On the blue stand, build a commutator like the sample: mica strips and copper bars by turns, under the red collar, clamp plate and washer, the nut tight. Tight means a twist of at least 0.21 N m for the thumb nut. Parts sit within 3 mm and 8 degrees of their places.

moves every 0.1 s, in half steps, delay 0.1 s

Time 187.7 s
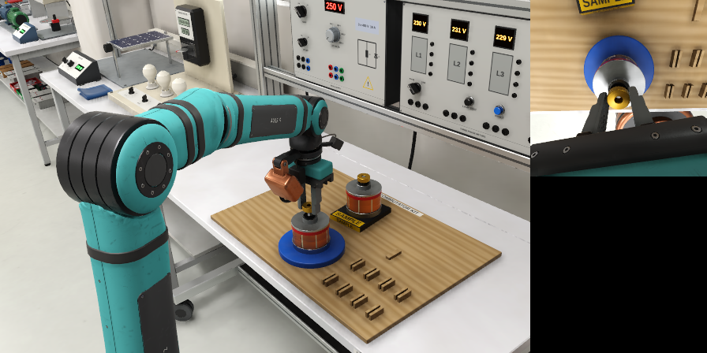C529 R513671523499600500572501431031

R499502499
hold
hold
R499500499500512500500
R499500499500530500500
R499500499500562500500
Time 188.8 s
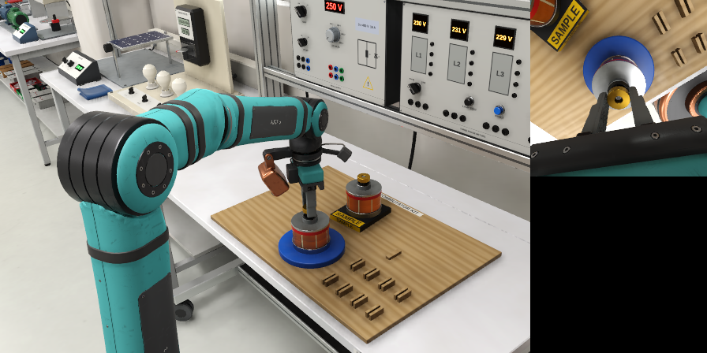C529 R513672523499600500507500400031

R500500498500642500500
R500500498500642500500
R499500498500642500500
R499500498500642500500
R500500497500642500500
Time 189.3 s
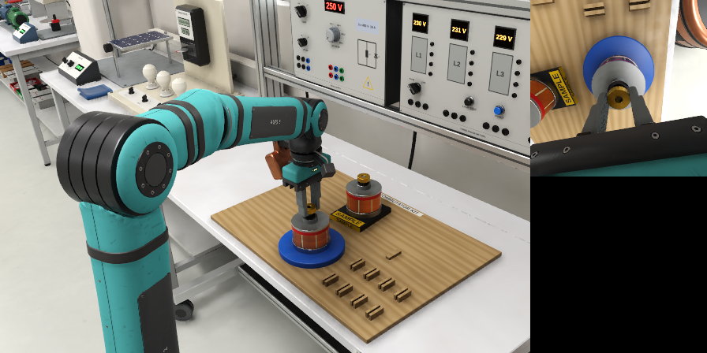C529 R513672523500600500419500441031

R499500497500642500500
R499500497500642500500
R498500498500642500500
R500500498500642500500
R499500498500642500500
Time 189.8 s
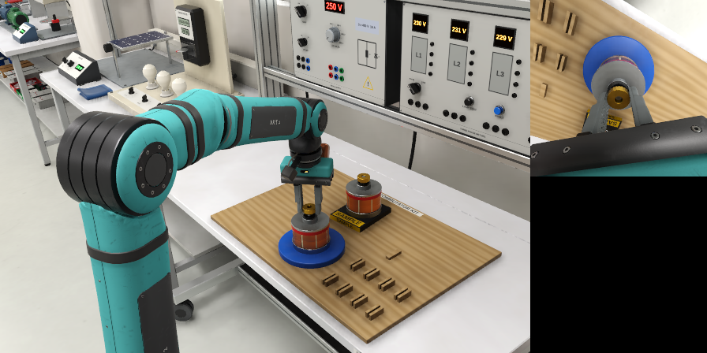C529 R513672523500600500407500537031

R499500498500642500500
R499500498500642500500
R500500497500634500500
R499500497500608500500
R499500498500578500500
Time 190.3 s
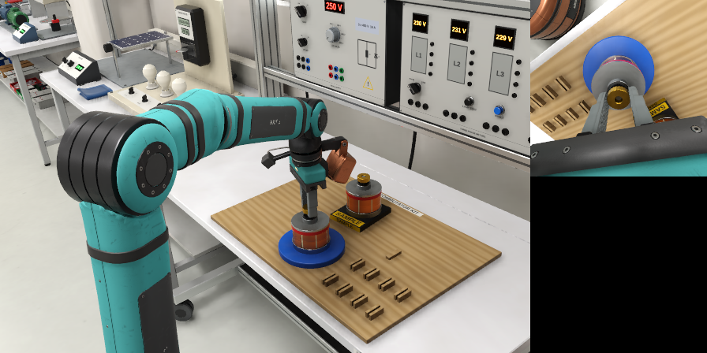C529 R513672523500600500480500598031

R498500498500558500500
R498500498500550500500
R498500498500550500500
R500500498500554500500
R500500498500578500500
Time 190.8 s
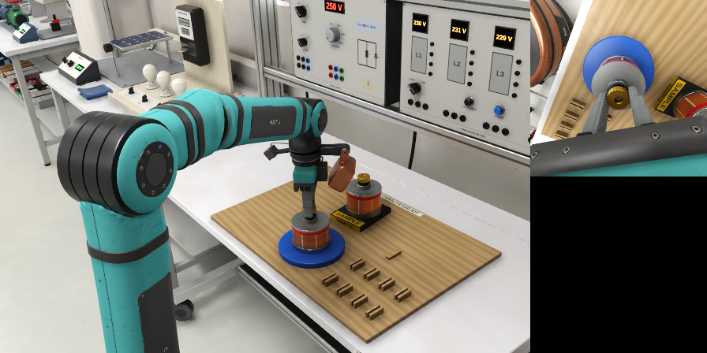C529 R513672523500600500523500597031

R499500498500606500500
R499500498500630500500
R499500498500640500500
R499500498500642500500
R498500499500640500500
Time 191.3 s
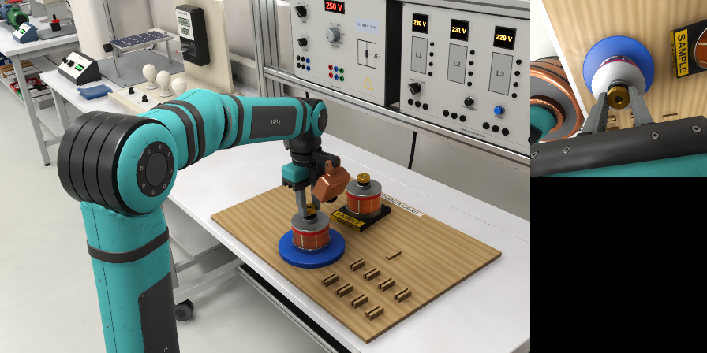C529 R513672523500600500585500552031

R499500497502622501500
R499500498502600500500
R498500498500566500500
R500500498500538500510
R500500498500518500509
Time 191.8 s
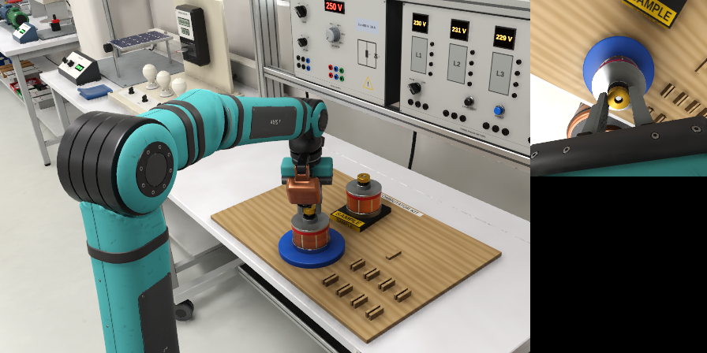C529 R513672523500600500598500480032

R500500498500506500500
R498498499500492500500
R498498499500476500500
R500496498500446500500
R500496498500416500500
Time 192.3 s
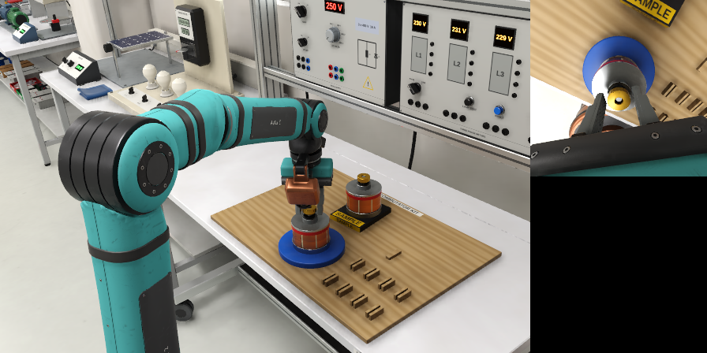C529 R513673523500600500599500483040

R500496498500388500500
R498498498502372500500
R498498498502364500500
R499496497502360501500
R499496497500358500500
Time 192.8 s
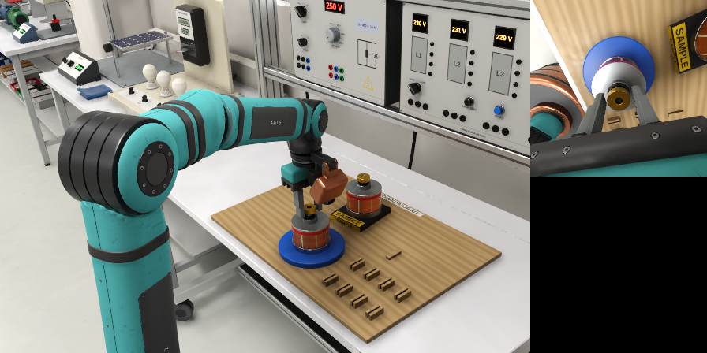C529 R513673523500600500579500561040

R500496497500358500500
R500498497500360500500
R499498498502360499500
R500498498502360500500
R498496498502360500500
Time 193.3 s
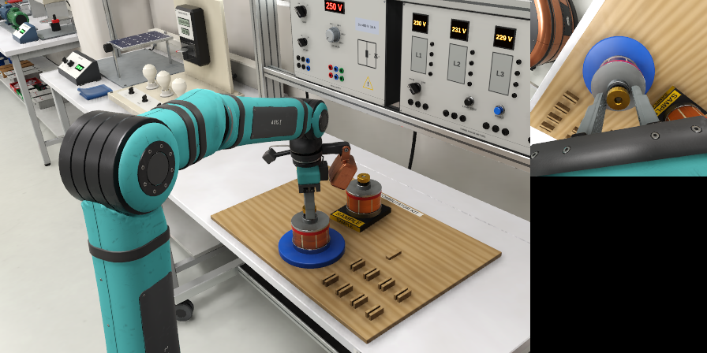C529 R513673523500600500490500599040

R498496498500360500500
R499496497500360500500
R499498497500358500500
R500498497500358500500
R501498497502358499500
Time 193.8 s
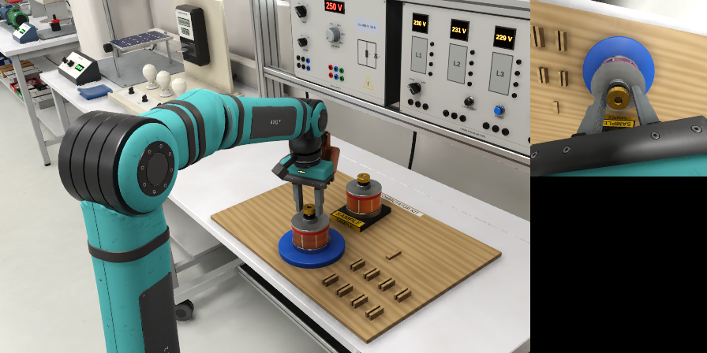C529 R513673523500600499410500544040

R499498498502360499500
R500496498500360502500
R498498498500360502500
R499498498499360502500
R499498497500360500500
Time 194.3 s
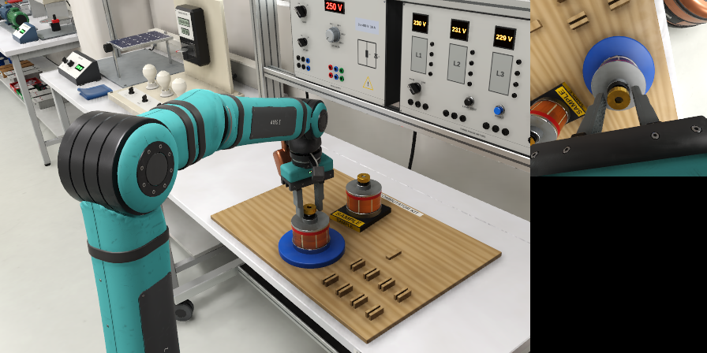C529 R513673523500600500415500447040

R500496497500360500500
R500496497500360500500
R499498498500358500500
R499498498500360500500
R498498498500360500500
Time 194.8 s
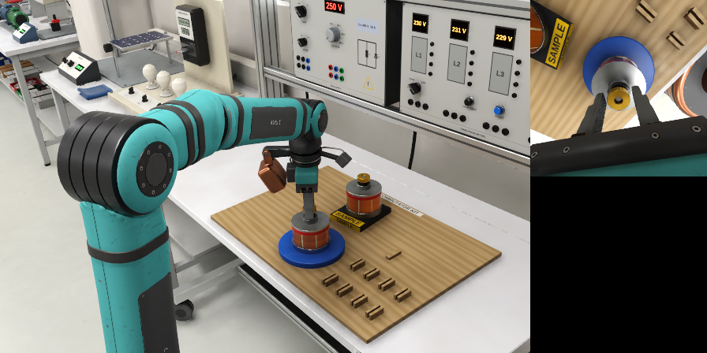C529 R513673523500600500500500400040

R498496498500376500500
R499496497500398500500
R499496497500432500500
R500498497500462500500
R500498497500484500500
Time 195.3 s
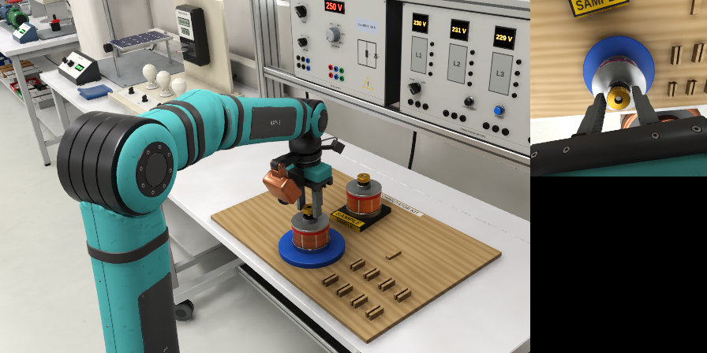C529 R513672523500600500569500428040

hold
hold
hold
R499498499500500500460
hold
hold
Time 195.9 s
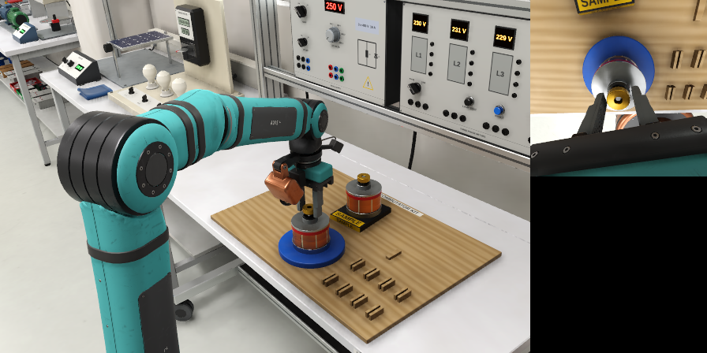C529 R513673523500600500572500431032

hold
R499498499500504500500
R499498499500516500500
R499498499500536500500
R499498499500566500500
R500498497500594500500
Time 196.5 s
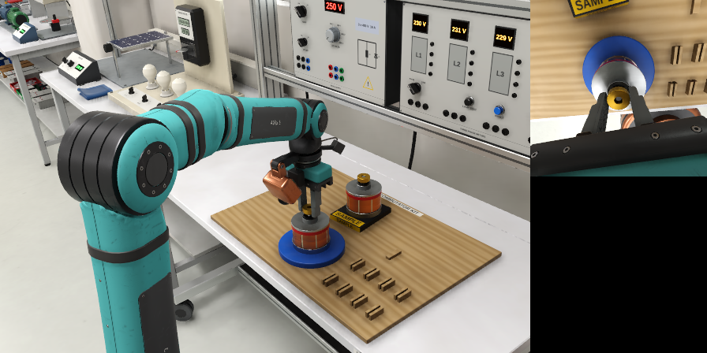C529 R513673523500600500564500423031

R500498497500618500500
R501498498500632500500
R501498498500638500500
R500498498500640500500
R500498498500640500500
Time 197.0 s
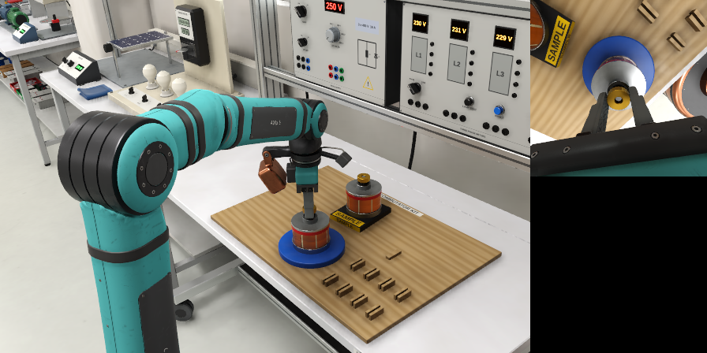C529 R513673523500600500482500402031

R499498498500642500500
R499498498500642500500
R500498497500642500500
R500498497500640500500
R499498497500640500500
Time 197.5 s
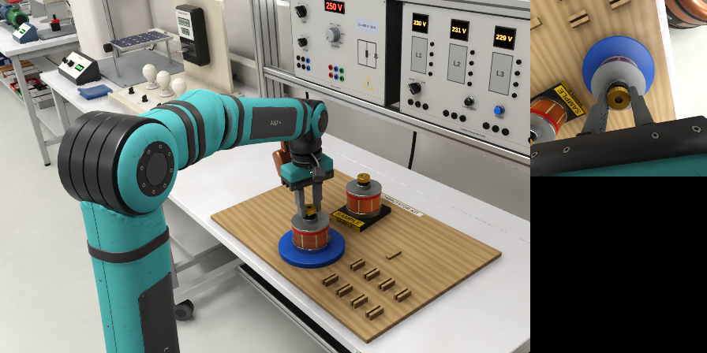C529 R513673523500600500407500463031

R499498498500640500500
R498498498500642500500
R500498498500642500500
R499498496500640500500
R498498497500640500500
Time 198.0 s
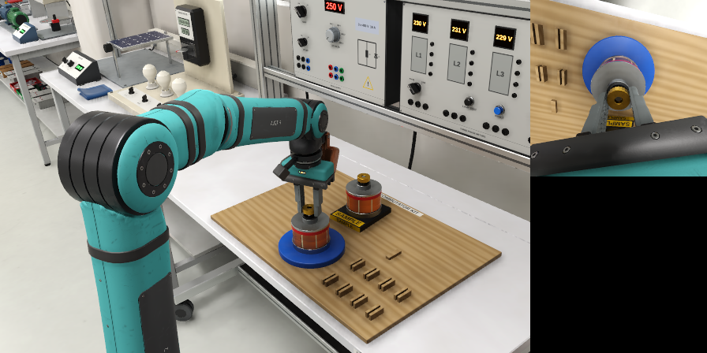C529 R513673523500600500420500560031

R500498497500640500500
R500498497500642500500
R499498497500642500500
R499498498500640500500
R498498498500640500500
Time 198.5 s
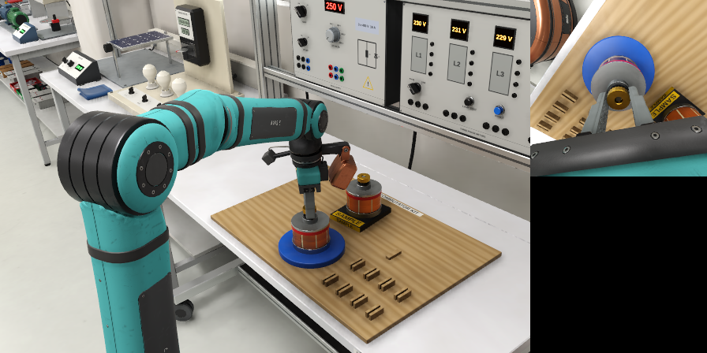C529 R513673523500600500508500600031

R498498498500640500500
R499498498500642500500
R499498498500640500500
R499498499500640500500
R498498499500634500500
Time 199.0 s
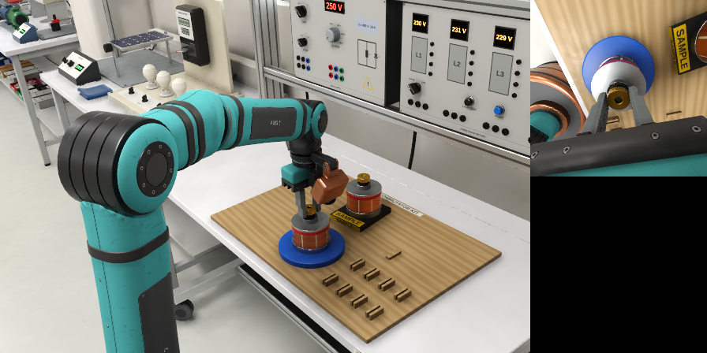C529 R513673523500600500589500546031

R498498499500616500500
R498498498500590500500
R500498498500556500500
R500498498502530500510
R500498498500512500509
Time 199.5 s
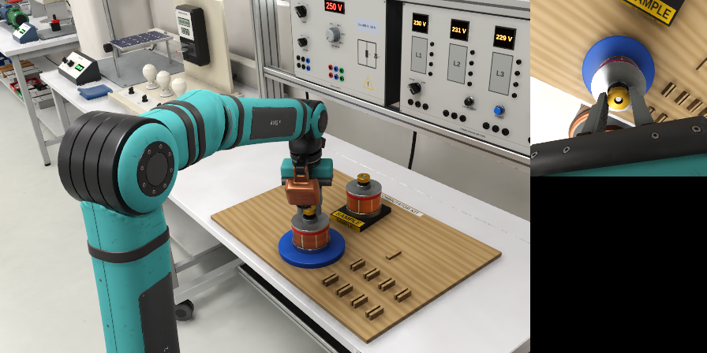C529 R513673523500600500598500479031

hold
R500496498500500500500
R500496498500496500500
R500496498502486500500
R500498498500468500500
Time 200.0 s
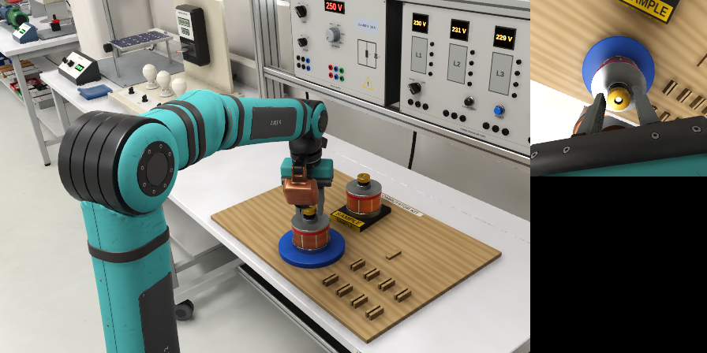C529 R513673523500600500597500476040

R500498498500436500500
R498498498500406500500
R498496498500382500500
R498496498500370500500
R499496498500362500500
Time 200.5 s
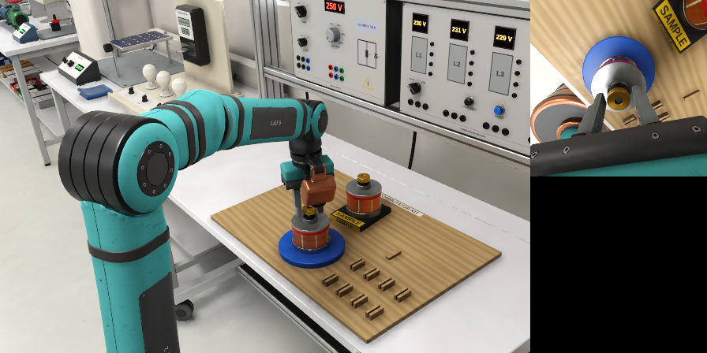C529 R513673523500600500595500532040

R499498497500360500500
R500498497500358500500
R500498497500360500500
R499498498500360500500
R499496498500360500500
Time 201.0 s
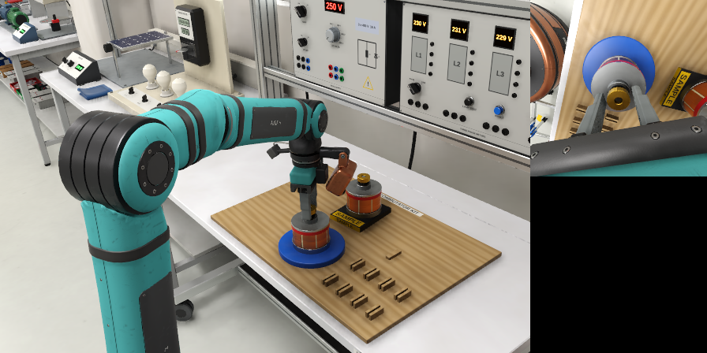C529 R513673523500600499524501597040

R500496498502358500500
R500496496502358500500
R499498496502360501500
R499498497500360500500
R498498499500360500500
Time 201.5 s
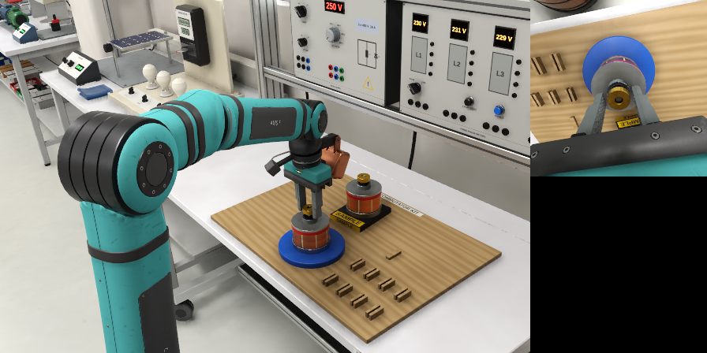C529 R513673523500600500430500572040

R499498498500360500500
R499498498500360500500
R499496498500360500500
R500496498500358500500
R500496498500358502500
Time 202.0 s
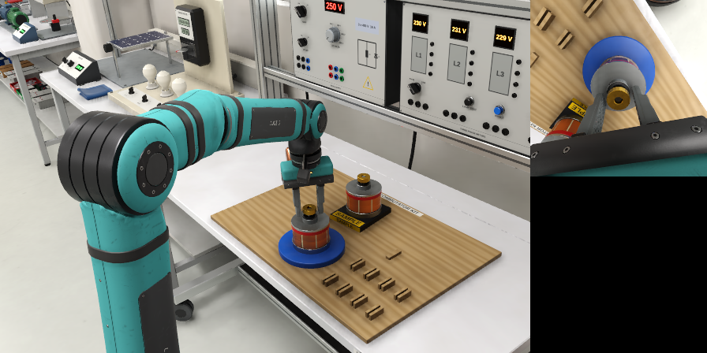C529 R513673523501600500402501479040

R499498497499360502500
R499498497500360500500
R500498497500360500500
R500496497500358500500
R499498498500360500500
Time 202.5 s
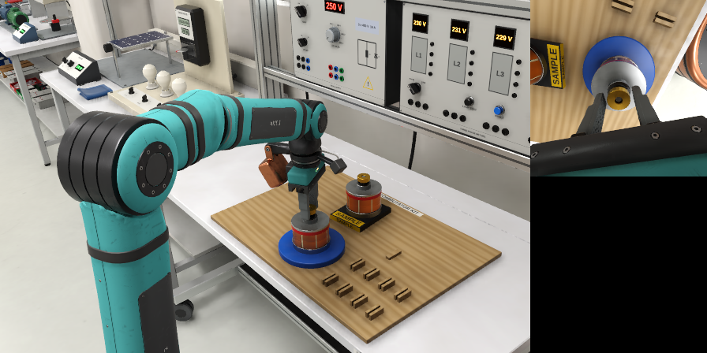C529 R513673523500600500466500406040

R500498498500360500500
R498498498500364500500
R498496498500382500500
R499496497500408500500
R499498497500442500500
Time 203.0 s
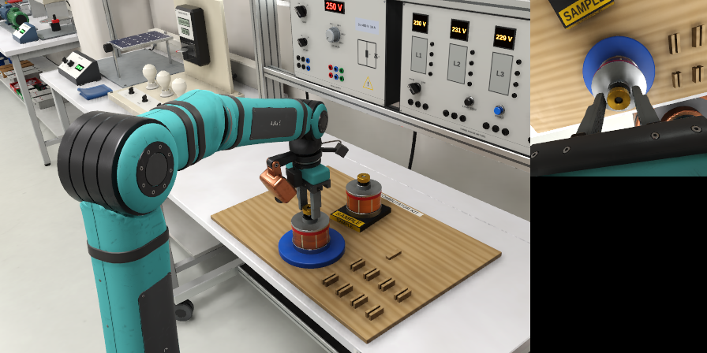C529 R513673523500600500557500418040

R500498497500468500500
hold
hold
hold
hold
R499496499500500500460
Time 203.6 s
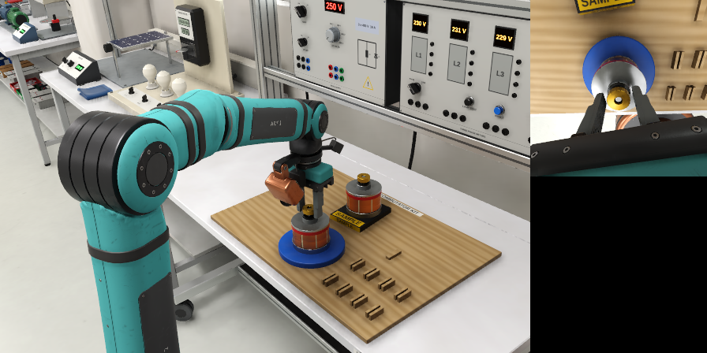C529 R513673523500600500572500431040

hold
hold
hold
R499498499500508500500
R499498499500520500500
R499498499500544500500
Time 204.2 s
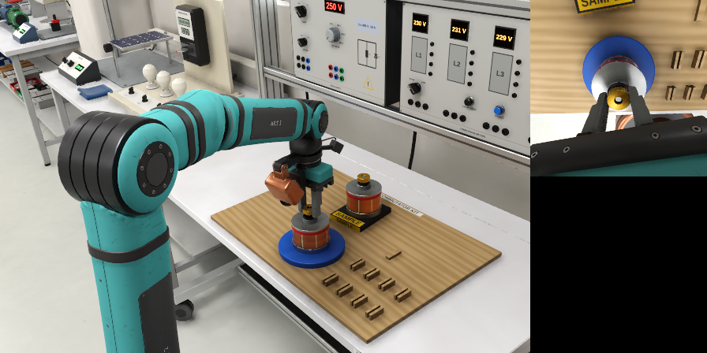C529 R513673523500600500572500430031

R500498497500574500500
R500498497500604500500
R499498497500624500500
R499498497500636500500
R499498498500640500500
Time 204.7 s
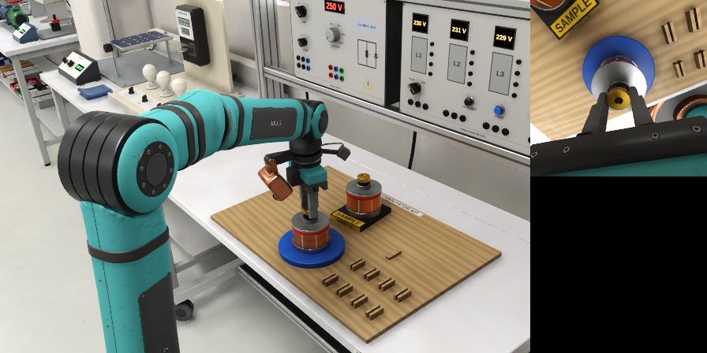C529 R513673523500600500526500403031

R498498498500640500500
R500498498500640500500
R499498498500640500500
R499498498500642500500
R499498499500642500500
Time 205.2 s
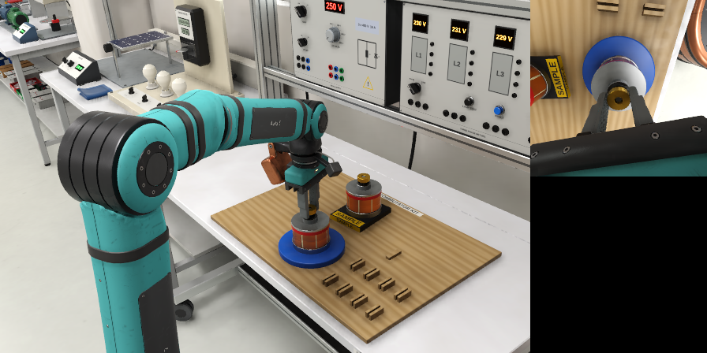C529 R513673523500600500432500427031

R500498497500640500500
R499498497500640500500
R498498498500640500500
R500498498500642500500
R500498498500642500500
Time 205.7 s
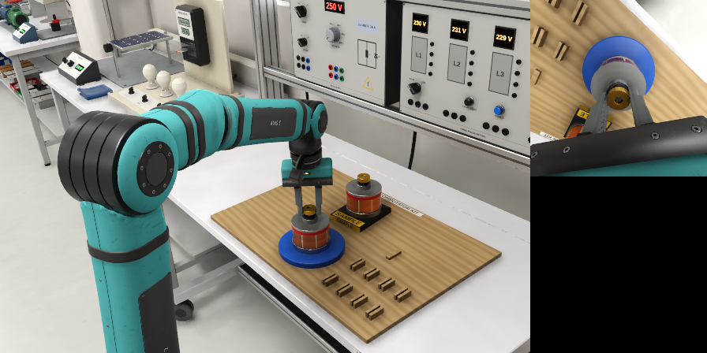C529 R513673523500600500402500519031

R499498498500640500500
R499498498500640500500
R499498499500640500500
R499498497500642500500
R499498497500642500500
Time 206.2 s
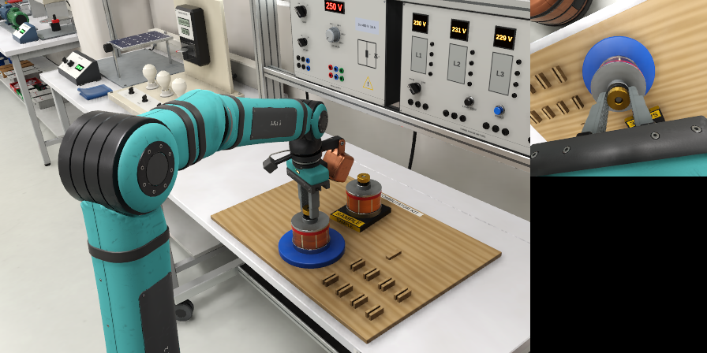C529 R513673523500600500464500593031

R498498498500640500500
R500498498500640500500
R500498498500640500500
R499498498500642500500
R499498498500640500500
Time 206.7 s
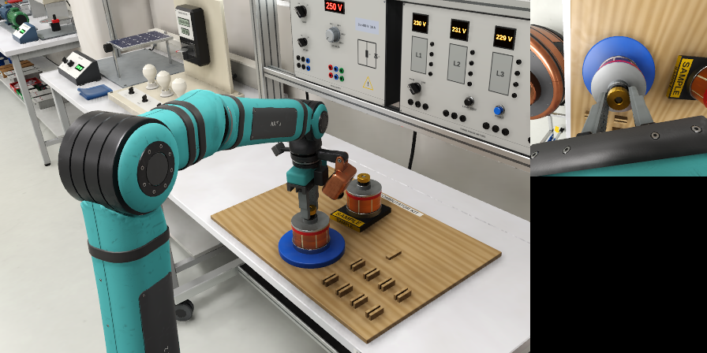C529 R513673523500600500560500580031

R499498499500640500500
R499498497500630500500
R499498497500610500500
R498498498500580500500
R500498498500546500500
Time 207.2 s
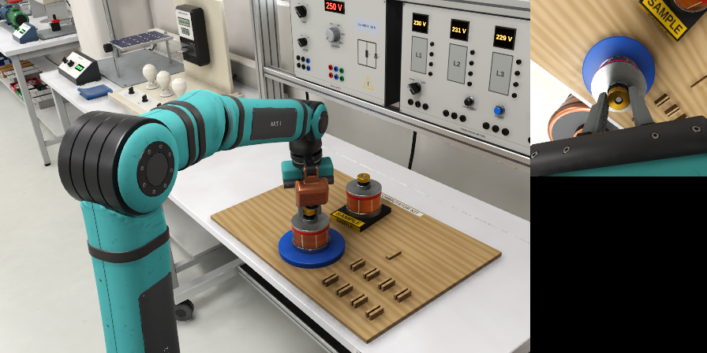C529 R513673523500600500600500497031

R500498498500522500510
R500498498500508500509
hold
hold
R500496498500494500500
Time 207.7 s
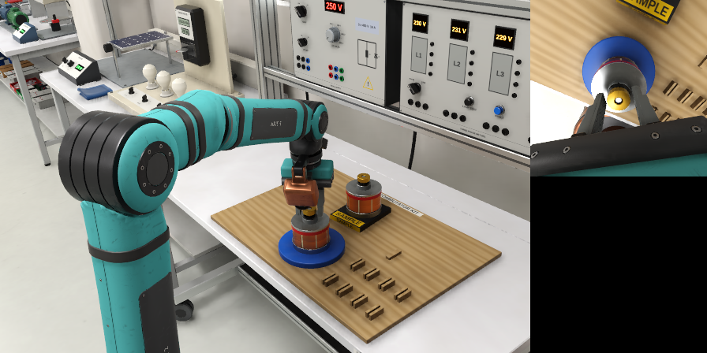C529 R513673523500600500597500476040

R500496498500482500500
R500496498500458500500
R499498496500428500500
R497498496500398500500
R498498498500378500500
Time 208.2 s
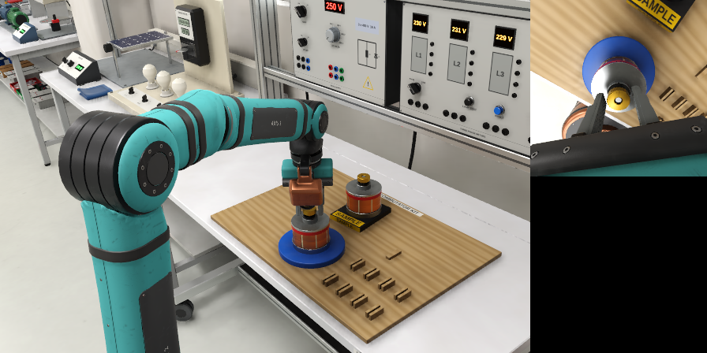C529 R513673523500600500600500495040

R498496498500366500500
R501496498500362500500
R499496497500360500500
R500498497503358500500
R499498498503358500500
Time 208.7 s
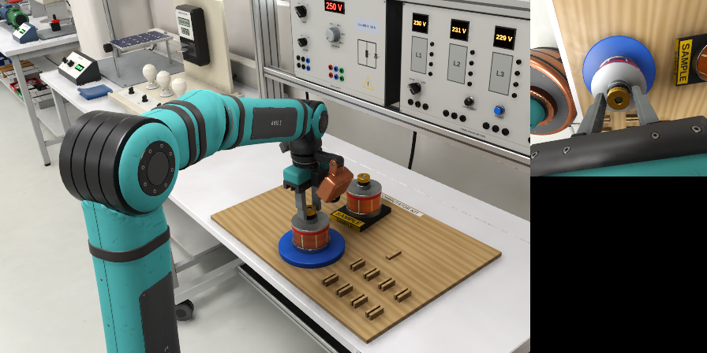C529 R513673523500600499564501577040

R499498498502358499500
R499496498500360500500
R500496498500360500500
R498496498500360500500
R499498497502360501500
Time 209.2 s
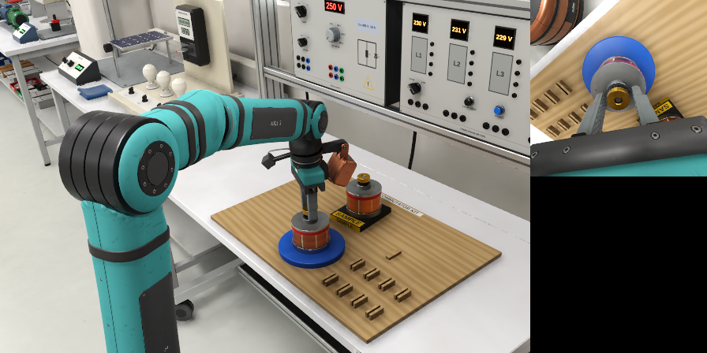C529 R513673523500600499468501595040

R499498497502360501500
R500498497500360500500
R500498497500360500500
R499496498500358500500
R500496498500358500500
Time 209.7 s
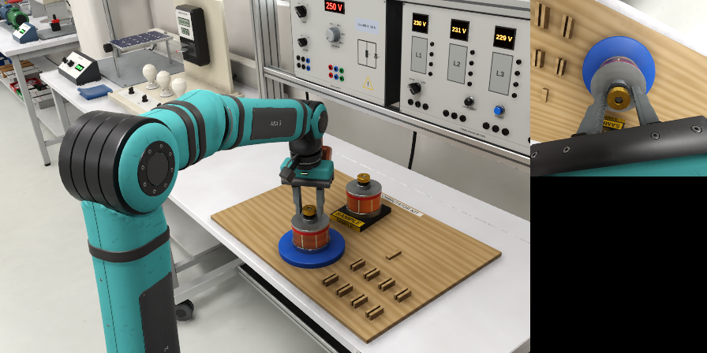C529 R513673523500600499403500523040

R500496498502358500500
R498498498502360500500
R499498497500360500500
R499498497500360500500
R499498499499360501500
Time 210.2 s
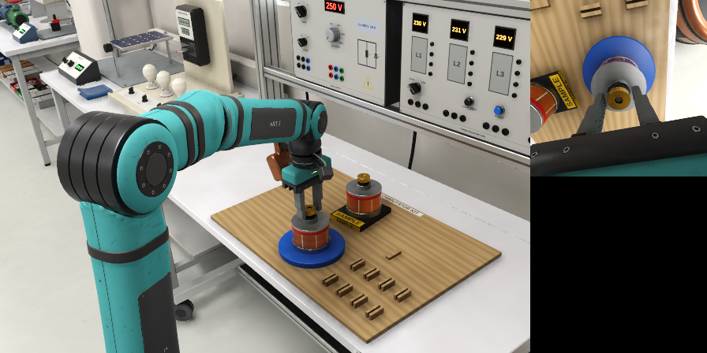C529 R513673523500600500429501430040

R499498498498360501500
R499498498500360500500
R500496498500360500500
R500496496500368500500
R498496498500388500500
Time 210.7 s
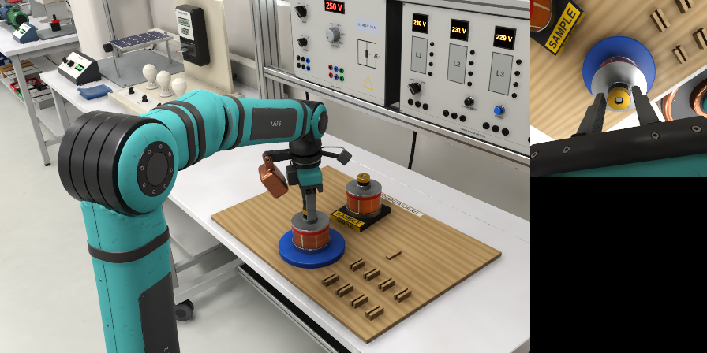C529 R513673523500600500522500402040

R499498497500418500500
R498498499500450500500
R500498497500476500500
hold
hold
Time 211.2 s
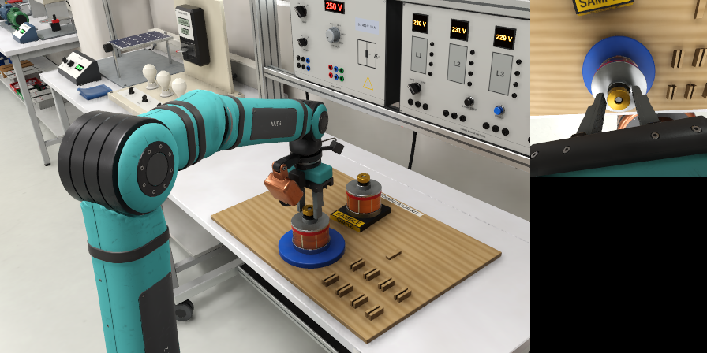C529 R513673523500600500571500430040

hold
R499496499500500500460
hold
hold
hold
